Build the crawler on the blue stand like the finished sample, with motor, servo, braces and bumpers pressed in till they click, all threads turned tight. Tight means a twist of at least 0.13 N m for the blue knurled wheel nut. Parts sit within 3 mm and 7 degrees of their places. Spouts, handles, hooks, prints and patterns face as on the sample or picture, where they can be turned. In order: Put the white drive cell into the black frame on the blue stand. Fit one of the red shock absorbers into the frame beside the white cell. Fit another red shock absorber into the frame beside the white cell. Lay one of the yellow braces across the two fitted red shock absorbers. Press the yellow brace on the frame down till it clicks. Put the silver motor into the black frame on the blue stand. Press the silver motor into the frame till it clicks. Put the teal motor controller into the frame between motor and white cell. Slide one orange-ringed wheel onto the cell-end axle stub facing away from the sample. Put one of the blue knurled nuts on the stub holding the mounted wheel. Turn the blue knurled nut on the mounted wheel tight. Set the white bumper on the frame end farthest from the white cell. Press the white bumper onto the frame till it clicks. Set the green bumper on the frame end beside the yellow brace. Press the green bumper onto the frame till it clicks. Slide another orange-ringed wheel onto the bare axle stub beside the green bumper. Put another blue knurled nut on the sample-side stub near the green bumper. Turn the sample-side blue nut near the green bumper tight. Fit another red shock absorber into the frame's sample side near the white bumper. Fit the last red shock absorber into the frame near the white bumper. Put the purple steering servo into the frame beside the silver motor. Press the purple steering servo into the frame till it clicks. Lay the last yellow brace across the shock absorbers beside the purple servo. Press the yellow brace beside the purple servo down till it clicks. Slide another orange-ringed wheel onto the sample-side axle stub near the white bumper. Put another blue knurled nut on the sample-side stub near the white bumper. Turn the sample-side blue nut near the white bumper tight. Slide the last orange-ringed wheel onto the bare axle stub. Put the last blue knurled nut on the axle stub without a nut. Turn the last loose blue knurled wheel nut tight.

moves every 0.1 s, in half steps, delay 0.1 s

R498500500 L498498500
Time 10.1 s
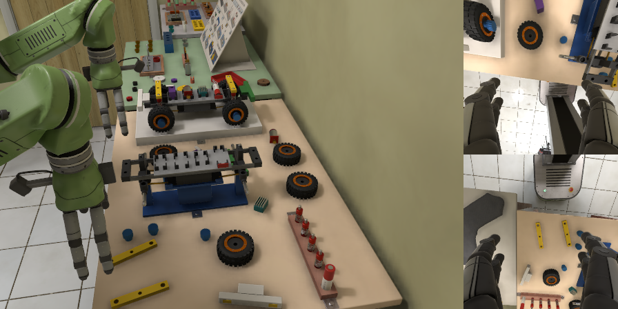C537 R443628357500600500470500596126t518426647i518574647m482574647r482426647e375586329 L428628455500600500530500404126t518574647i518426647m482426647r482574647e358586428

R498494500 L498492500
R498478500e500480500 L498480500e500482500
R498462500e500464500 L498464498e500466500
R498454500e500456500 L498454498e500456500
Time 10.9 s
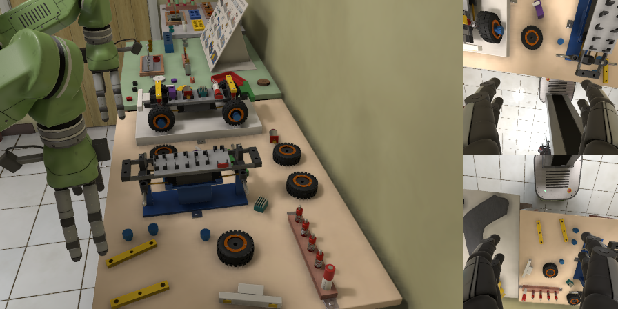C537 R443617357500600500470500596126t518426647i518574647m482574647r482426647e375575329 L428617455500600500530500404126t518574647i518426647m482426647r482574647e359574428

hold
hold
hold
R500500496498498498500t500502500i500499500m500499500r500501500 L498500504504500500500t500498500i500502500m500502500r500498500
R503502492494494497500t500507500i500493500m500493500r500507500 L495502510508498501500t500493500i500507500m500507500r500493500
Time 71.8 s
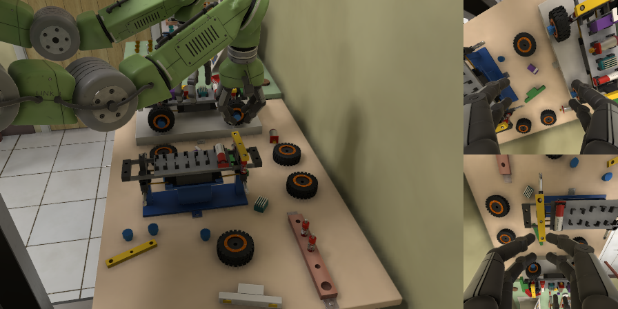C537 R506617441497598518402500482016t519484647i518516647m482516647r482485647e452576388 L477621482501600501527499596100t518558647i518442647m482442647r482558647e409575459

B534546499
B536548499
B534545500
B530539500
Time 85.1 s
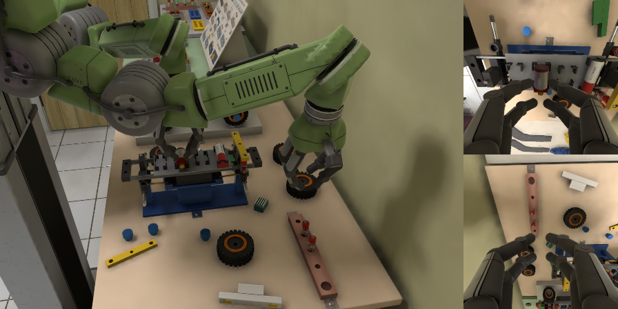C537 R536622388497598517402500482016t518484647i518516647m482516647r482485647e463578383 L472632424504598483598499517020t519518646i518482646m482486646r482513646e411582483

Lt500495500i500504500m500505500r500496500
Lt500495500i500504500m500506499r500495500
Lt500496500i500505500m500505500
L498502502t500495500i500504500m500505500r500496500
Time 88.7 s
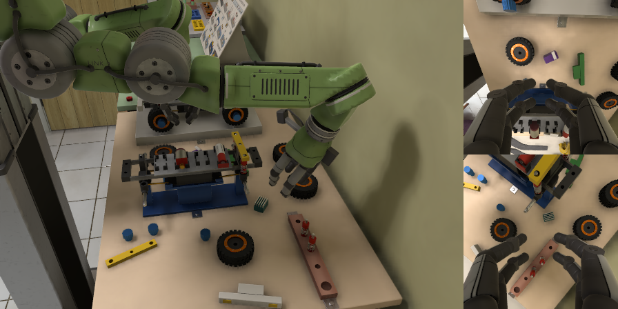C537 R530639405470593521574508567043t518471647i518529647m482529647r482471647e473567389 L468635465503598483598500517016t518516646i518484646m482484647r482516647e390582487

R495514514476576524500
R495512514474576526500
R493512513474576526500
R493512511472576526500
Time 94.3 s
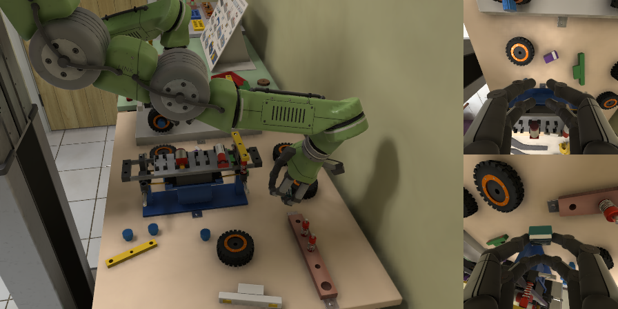C537 R529653417465590525509530405029t518478646i518523646m482505641r482494641e474579392 L468635465503598483598500517016t518516646i518484646m482484647r482516647e391586487

R502468498518430459500e450526498
R500470498516430459500
R500468498512428459500
R496468498507428461500
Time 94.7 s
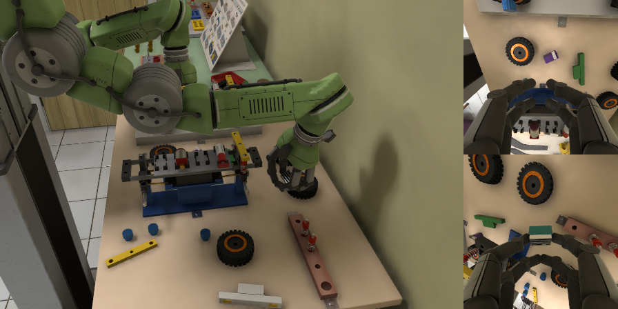C537 R530646416482596523563529428029t518478646i518523646m482505641r482494641e463585392 L468635465503598483598500517016t518516646i518484646m482484647r482516647e391587487

R496468500505428462500
R496468502501426462500
R494468501498426460500
R492470501495428461500
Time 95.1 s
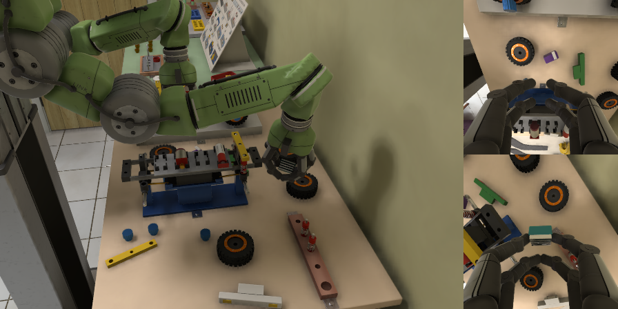C537 R530639416502598520598502480029t518478646i518523646m482505641r482494641e454589391 L468635465503598483598500517016t518516646i518484646m482484647r482516647e391587487

R490470501491428463500
R488470503487426463500
R484472505485428465500
R482474504483428464500e456526496 Le500498500
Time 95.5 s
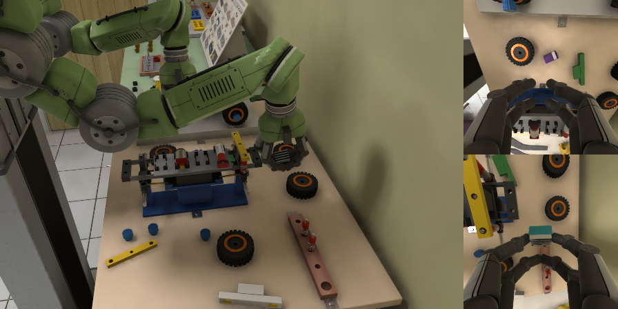C537 R529633417517597517594479526029t518478646i518523646m482505641r482494641e444593391 L468635465503598483598500517016t518516646i518484646m482484647r482516647e391587487

R480474504479430464500
R477478506475430466500
R475478508471432465500
R473482508469432465500
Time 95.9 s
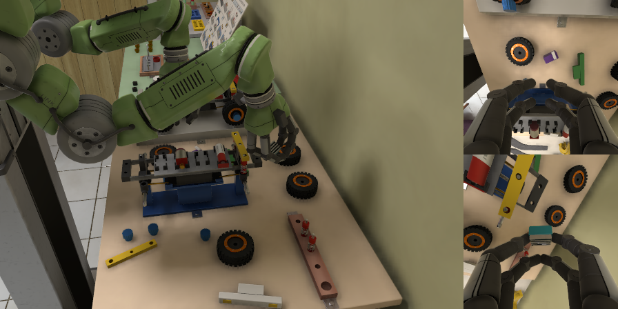C537 R525628418533593515560467572029t518478646i518523646m482505641r482494641e433598389 L468635465503598483598500517016t518516646i518484646m482484647r482516647e391586487

R469484507467434467500
R465486509465436467500
R459488512461438468500
R446488515460442470500
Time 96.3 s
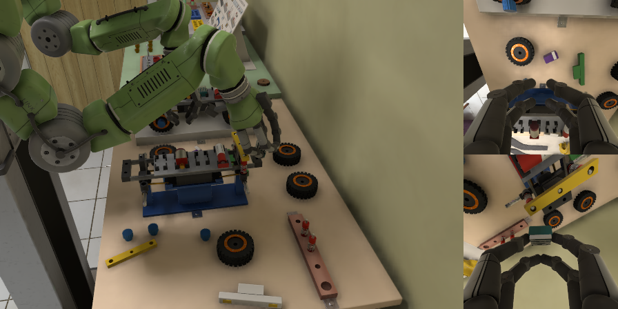C537 R519625420549586512512480597029t518478646i518523646m482505641r482494641e420600384 L468635465503598483598500517016t518516646i518484646m482484647r482516647e391586487

R419492525470458479500
R397498533483474486500
R386510536493488493500
R389520534
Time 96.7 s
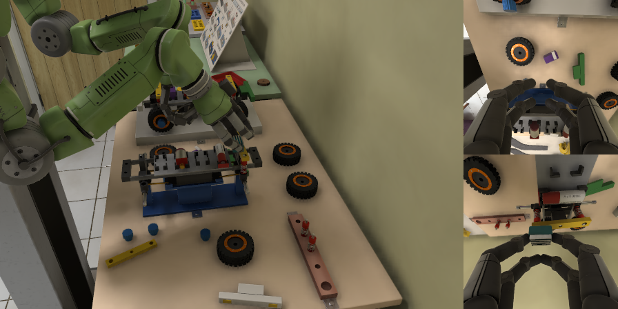C537 R501623425558581510483500599029t518478646i518523646m482505641r482494641e408597370 L468635465503598483598500517016t518516646i518484646m482484647r482516647e391586487

R418530525
R452532516
R477528508
R490520505
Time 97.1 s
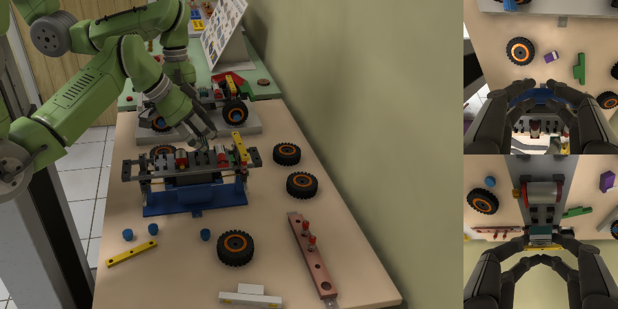C537 R486629430559580510482500598029t518478646i518523646m482505641r482494641e409595360 L468635465504598483598499517016t518516646i518484646m482484647r482516647e391586487

R498510502
hold
R498500500
hold
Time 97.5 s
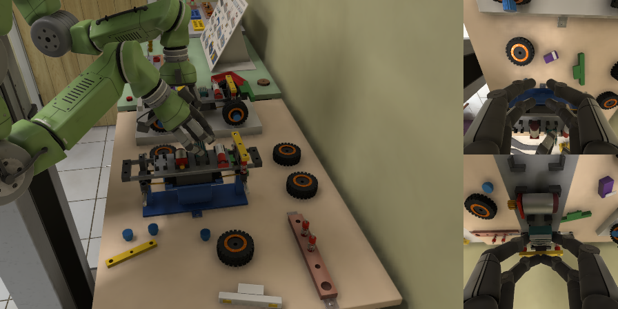C537 R485631430558581510483500598029t518478646i518523646m482505641r482494641e409595360 L468635465504598483598500517016t518516646i518484646m482484647r482516647e391586487

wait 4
R500500500
hold
hold
R500500500
hold
hold
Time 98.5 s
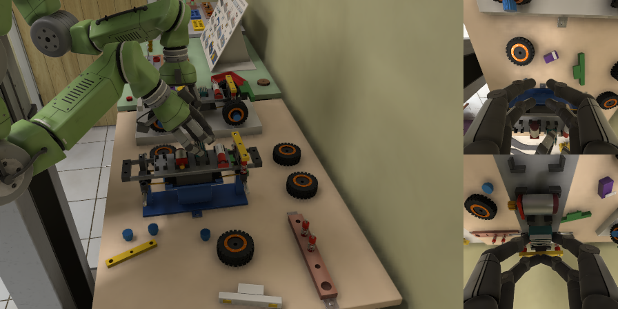C537 R485631430558581510483500598029t518478646i518523646m482505641r482494641e409595360 L468635465504598483598500517016t518516646i518484646m482484647r482516647e391586487

R500502500501500492500
R498506500501502484500
R496508498504504478500
R496508498504504480500
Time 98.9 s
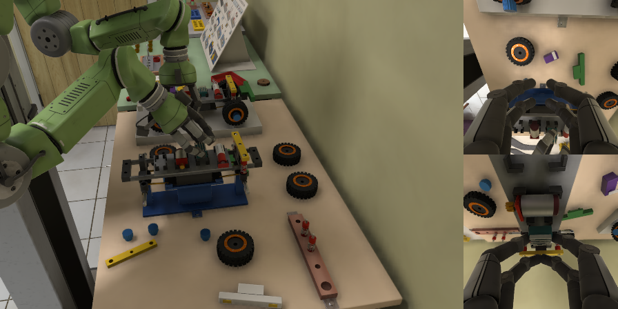C537 R486632430566574510484500599029t518478646i518523646m482505641r482494641e410595355 L468635465504598483598500517016t518516646i518484646m482484647r482516647e391586487

R498508498501502488500
R500506500
R498504502
R496502502
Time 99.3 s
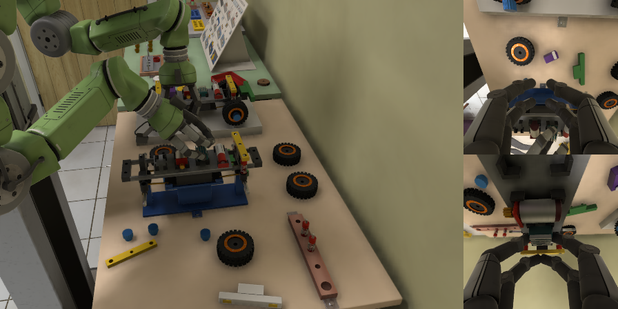C537 R485633430570571510485500599029t518478646i518523646m482505641r482494641e412594353 L468635465504598483598500517016t518516646i518484646m482484647r482516647e391586487

R496500500
R496500496
R496500498
R496502500
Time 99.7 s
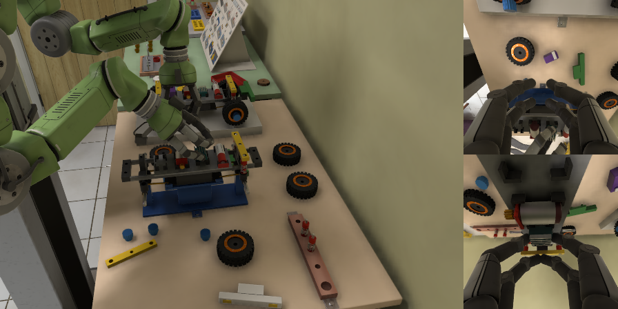C537 R485633430570571510485500599029t518478646i518523646m482505641r482494641e412594352 L468635465504598483598500517016t518516646i518484646m482484647r482516647e391586487

R500502502499500508500
R504504502497500516500
R506504503496500520500
R506506503496500520500
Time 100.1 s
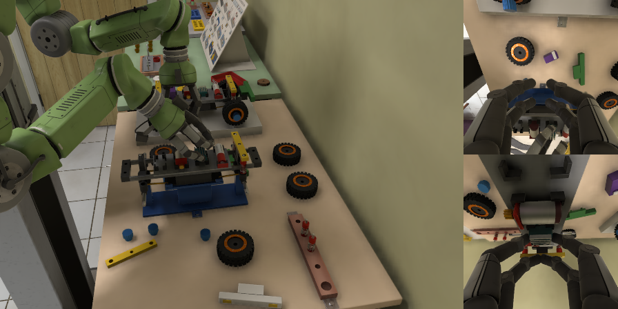C537 R485635430563577509485501599029t518478646i518523646m482505641r482494641e410595357 L468635465503598483598500517016t518516646i518484646m482484647r482516647e391586487

R504504500
R502500500500500504500
hold
R500500500
